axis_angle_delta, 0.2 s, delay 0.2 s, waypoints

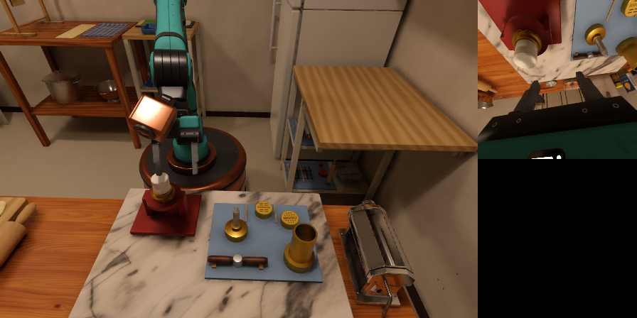R 723 51 217, 54 -1 -84, 0 100 -1, 71. Camera 1192 154 628, -77 7 -64, 8 100 1

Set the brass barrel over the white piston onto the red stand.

position: 4.9 10.6 -2.0; rotation: -0.10 0.30 0.95 39.7
